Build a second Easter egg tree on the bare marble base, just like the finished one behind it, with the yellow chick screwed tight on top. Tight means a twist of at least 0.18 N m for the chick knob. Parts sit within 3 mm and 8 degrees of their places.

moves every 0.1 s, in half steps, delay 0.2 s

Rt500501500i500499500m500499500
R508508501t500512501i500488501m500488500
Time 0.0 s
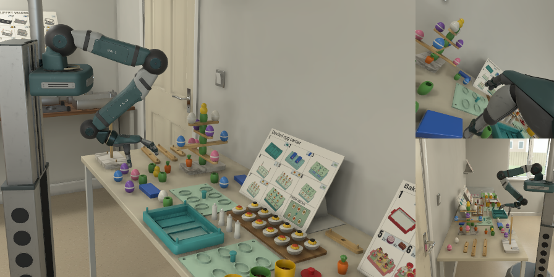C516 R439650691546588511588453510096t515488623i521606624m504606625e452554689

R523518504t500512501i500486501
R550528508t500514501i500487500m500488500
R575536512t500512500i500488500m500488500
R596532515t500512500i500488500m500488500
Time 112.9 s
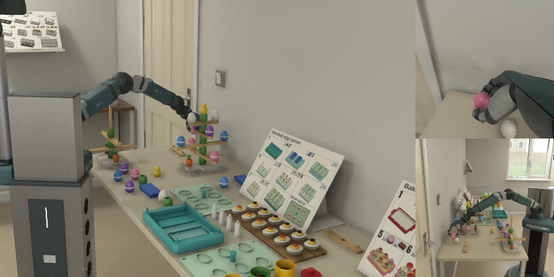C516 R487660851490586549598499522033t515522624i521570625m504571625e408584757

hold
hold
B498500504
B493500516
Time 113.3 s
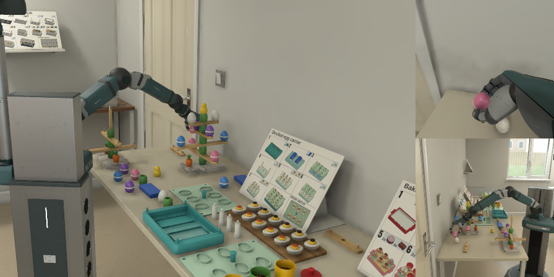C516 R486658848490587549598500521033t515522624i521570625m504571625e407580755

B486500534
R496498501 B479499550
B473499562
R498500500 B470498568
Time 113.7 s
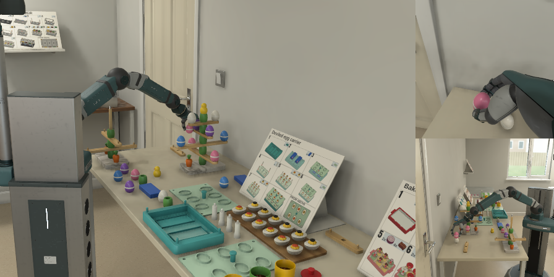C516 R479659851487587548597500526033t515522624i521570625m504571625e404580754

B471498569
R498500500 B473498563
B477499552
R502500500 B483499538
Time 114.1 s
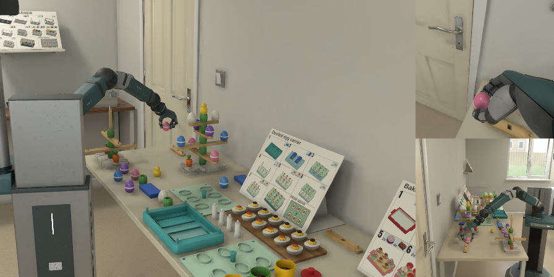C516 R445658859478587545590500544033t515522624i521570625m504571625e391580750

B491500521
R500502502 B493500508
R502500502 B486500506
R504498497 B472499512
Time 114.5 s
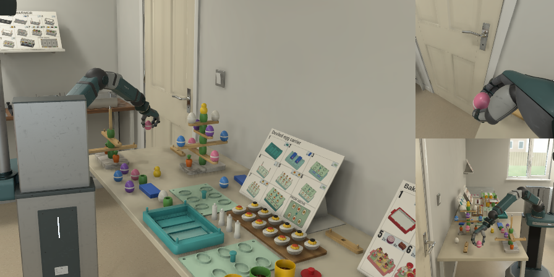C516 R424658861473587542584500554033t515522624i521570625m504571625e383580747

B459499520
R497498496 B448499524
R498498498 B442498527
B440498530
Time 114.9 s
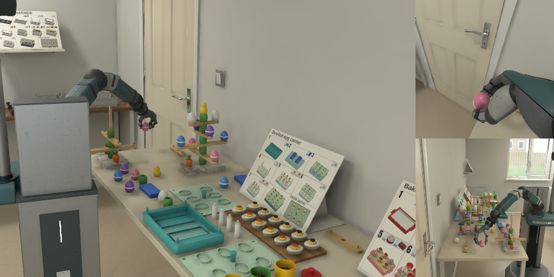C516 R421659854472587541582500557033t515522624i521570625m504571625e384580737

B443498528
B449499524
B458499519
R502500502 B471499513
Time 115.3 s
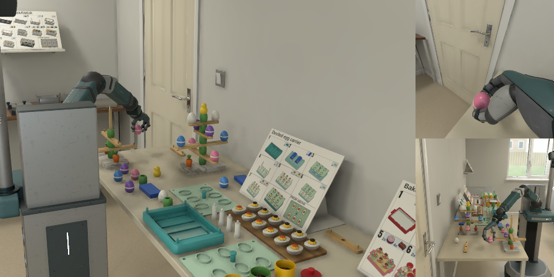C516 R414658835468587538577500564033t515522624i521570625m504571625e387580716

R500502502 B486500506
hold
hold
hold
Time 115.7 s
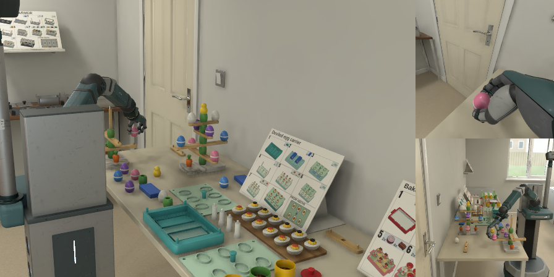C516 R412658824467587537574500567033t515522624i521570625m504571625e390580705

hold
hold
R509502480500502500500
R517502457500504500500
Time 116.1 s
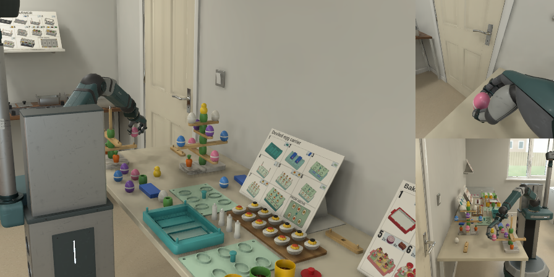C516 R412658825467587537574500567033t515522624i521570625m504571625e390580705

R526500431500506500500
R523502417500506500500t502513498i499492498m501494498
R505504428
R488504449
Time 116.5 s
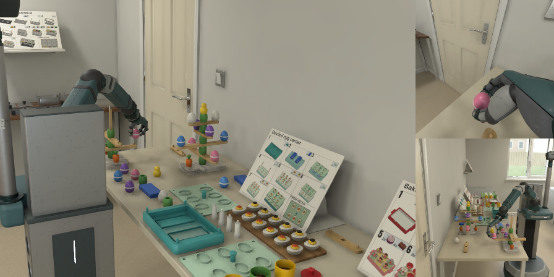C516 R415659816468587538576500565033t515522624i521570625m504571625e390574700

R486504474
hold
hold
R500502500
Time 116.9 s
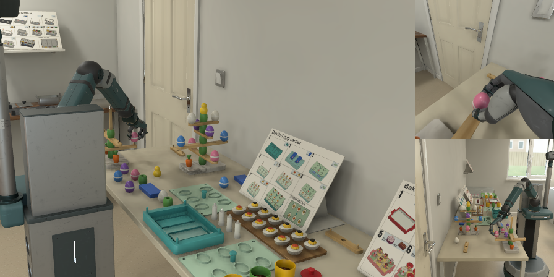C516 R415659805469587539577499564033t516522625i521570625m505570625e390566694

hold
R500502500
R500506500
R500512500
R500518500
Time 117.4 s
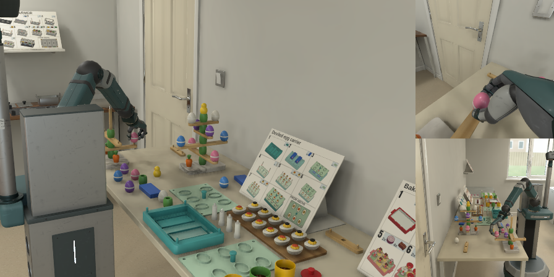C516 R415660805469587538577500564033t516522625i521570625m505570625e390567694

R500518500
R500516500
R498510500t500514497
R498504502
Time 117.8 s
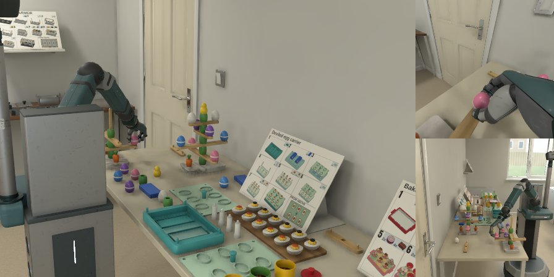C516 R415664805469587538577500564033t516522625i521570625m505570625e390568695

R498500502
hold
hold
R500498500t500510498i500494499m500496499
Rt500503500i500498500m500499500
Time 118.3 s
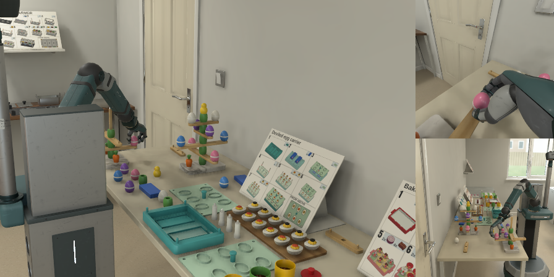C516 R414664805468587538577500564033t516522625i521570625m505570625e390569696

R500498500t500499500i500501500m500501500
Rt500497500i500503500m500503500
Rt500495500i500505500m500505500
R502498500t500493500i500508500m500508500
R503484495t500496500i500506500m500506500
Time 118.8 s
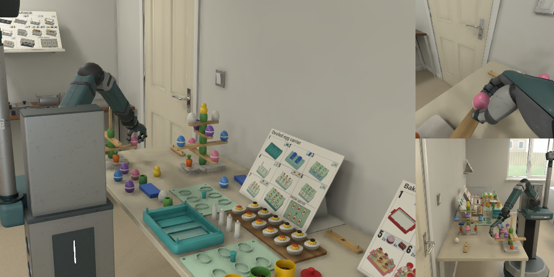C516 R414664805468587538577500564038t516519625i521572625m504573625e390569696

R505468493
R508456485500502500500t499500500
R510452476498500498500
R511468454495498495500
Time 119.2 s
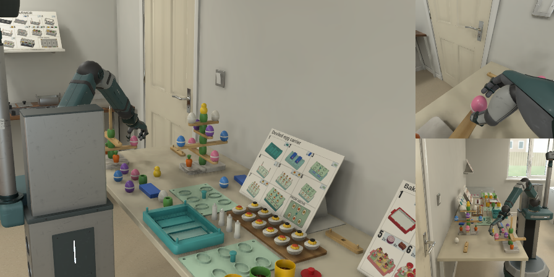C516 R415660804469587539577499564049t516515625i521579625m504579625e390567694

R511488431491494491500
R513506413488492488500
R513516403486490488500
R512522397486490486500
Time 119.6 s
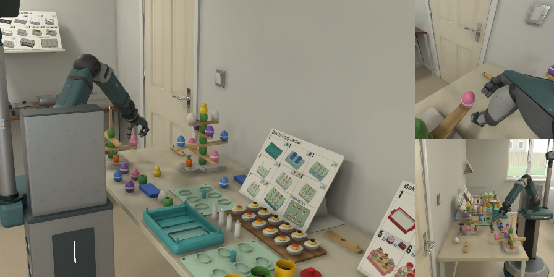C516 R418654792472590534575499566049t515514625i521579625m504579625e389559686

R512524397486490486500
R514526399486490486500
R514528399486490486500
R514528399486490486500
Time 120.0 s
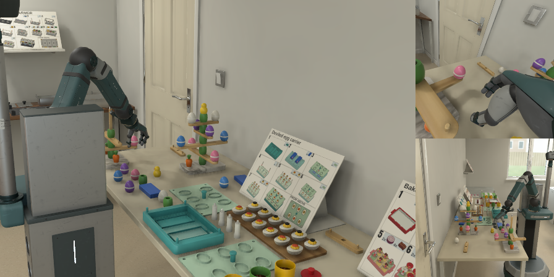C516 R421659770479595524570498571049t515514625i521579625m504579625e389552676

R512528399484488486500
R513530403484490488500
R514532411486490488500
R511528429489492492500
